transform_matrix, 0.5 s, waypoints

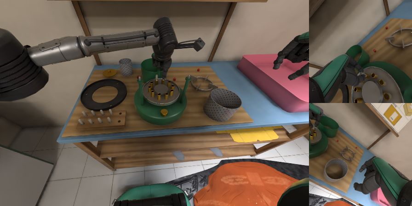R 401 -432 272, -1 0 -100, 100 -1 -1, 24, tips 15 20 125, 15 73 126, 7 43 74, -10 40 66, -21 39 59. L 571 -96 156, 2 0 -100, -99 13 -2, 0, tips 16 -36 125, 16 -58 126, 6 -45 63, -10 -43 56, -22 -42 51. Base. Head -6 40. Camera 149 -7 447, 66 -8 -75, -10 -100 2
right matrix: 0.008 1.000 -0.005 0.401 1.000 -0.008 0.000 -0.432 0.000 -0.005 -1.000 0.272; gripper: 0.024; thumb: 0.015 0.020 0.125; index: 0.015 0.073 0.126; middle: 0.007 0.043 0.074; ring: -0.010 0.040 0.066; little: -0.021 0.039 0.059
left matrix: -0.127 -0.992 0.020 0.571 -0.992 0.127 0.000 -0.096 -0.003 -0.019 -1.000 0.156; gripper: 0.000; thumb: 0.016 -0.036 0.125; index: 0.016 -0.058 0.126; middle: 0.006 -0.045 0.063; ring: -0.010 -0.043 0.056; little: -0.022 -0.042 0.051
base: 0.000 0.000 0.000
head: -0.099 0.698

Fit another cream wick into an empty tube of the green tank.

right matrix: 0.008 1.000 -0.006 0.401 1.000 -0.008 -0.001 -0.432 -0.001 -0.006 -1.000 0.272; thumb: 0.015 0.019 0.125
left matrix: -0.127 -0.992 0.019 0.571 -0.992 0.127 0.001 -0.096 -0.003 -0.019 -1.000 0.155; gripper: 0.010; thumb: 0.016 -0.029 0.125; index: 0.015 -0.064 0.126; middle: 0.006 -0.044 0.066; ring: -0.010 -0.042 0.060; little: -0.022 -0.041 0.054
head: -0.101 0.697
